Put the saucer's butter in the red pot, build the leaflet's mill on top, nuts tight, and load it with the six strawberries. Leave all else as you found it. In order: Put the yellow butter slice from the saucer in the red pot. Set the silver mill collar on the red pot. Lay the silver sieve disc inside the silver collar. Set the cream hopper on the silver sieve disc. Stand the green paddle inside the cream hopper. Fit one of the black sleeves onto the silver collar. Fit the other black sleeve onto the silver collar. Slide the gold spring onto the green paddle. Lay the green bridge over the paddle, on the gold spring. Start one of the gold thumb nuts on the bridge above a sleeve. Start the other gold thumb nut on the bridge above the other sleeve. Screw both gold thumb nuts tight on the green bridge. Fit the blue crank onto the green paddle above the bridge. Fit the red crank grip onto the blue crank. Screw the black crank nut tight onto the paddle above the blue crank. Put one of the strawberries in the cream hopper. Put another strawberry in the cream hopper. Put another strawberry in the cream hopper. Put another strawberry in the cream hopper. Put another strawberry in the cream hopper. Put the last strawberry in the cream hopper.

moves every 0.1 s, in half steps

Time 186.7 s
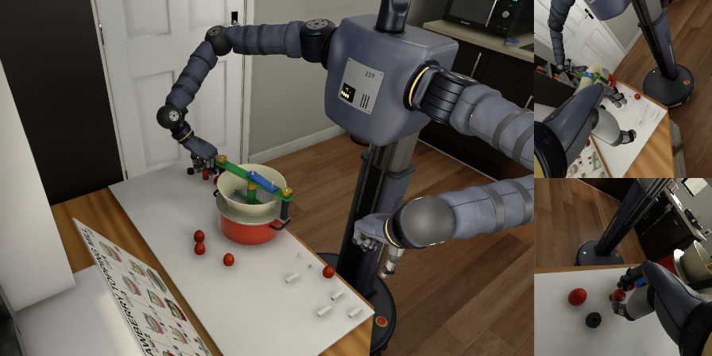C537 R461697522500600500600500492027t515524624i524566625m507566625r490540566l478539560e467607578 L563646383500600500520500402056t515488624i524418625m507418625r490460566l479461559e638589381

Rt500504500i500495500m500495500
Rt499504500i500495500m500495500
Rt499504500i500495500m500495500
Rt500501500i500499500m500499500
R500498500t501507499i500497499m500498499r500500499l500501499
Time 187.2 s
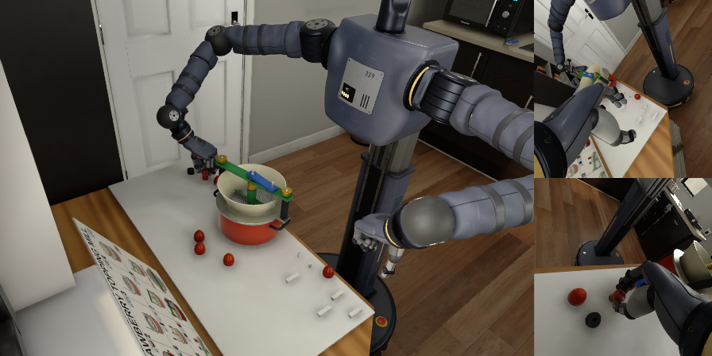C537 R461697522500600500600500492022t515525625i524562626m507562626r490540566l478539560e467607578 L563646383500600500520500402056t515488624i524418625m507418625r490460566l479461559e638589381

R500488500t502513497i499495498m499496498r500500497l501500497
R500474500500502500500t502516496i499493498m499494497e498480505
R503448496500506500500r500500497l501501497e504474518
R506424493500512500500t502515496i499491497m500492497r500500497l501501497e510470531
R512406488500516500500e512466534
